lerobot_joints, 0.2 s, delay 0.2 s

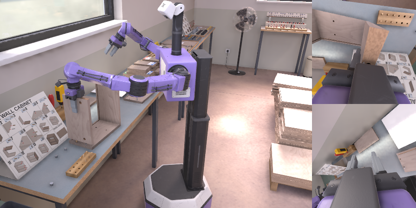R joints 95 72 121 127 -57 -121 145, 471 -280 1175, 60 -4 -80, -65 -61 -45, 44. L joints 98 39 91 63 52 121 -48, 626 295 1028, 0 0 -100, 52 85 0, 22. Torso joints 738. Base. Camera 379 1633 1663, -11 -90 -42, -99 12 1
{"right_j1.pos": 95.0, "right_j2.pos": 72.1, "right_j3.pos": 121.3, "right_j4.pos": 126.8, "right_j5.pos": -56.7, "right_j6.pos": -121.5, "right_j7.pos": 145.3, "right_grip.pos": 47, "left_j1.pos": 98.1, "left_j2.pos": 39.0, "left_j3.pos": 90.6, "left_j4.pos": 63.2, "left_j5.pos": 51.7, "left_j6.pos": 121.0, "left_j7.pos": -48.4, "left_grip.pos": 24, "t1.pos": 738.4, "forward.pos": 0.0, "left.pos": 0.0, "turn_left.pos": 0.0}

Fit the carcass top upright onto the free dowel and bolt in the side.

{"right_j1.pos": 95.0, "right_j2.pos": 72.1, "right_j3.pos": 121.3, "right_j4.pos": 126.7, "right_j5.pos": -56.8, "right_j6.pos": -121.4, "right_j7.pos": 145.3, "right_grip.pos": 47, "left_j1.pos": 97.9, "left_j2.pos": 38.9, "left_j3.pos": 90.6, "left_j4.pos": 63.5, "left_j5.pos": 51.4, "left_j6.pos": 120.6, "left_j7.pos": -47.5, "left_grip.pos": 0, "t1.pos": 738.5, "forward.pos": 0.0, "left.pos": 0.0, "turn_left.pos": 0.0}
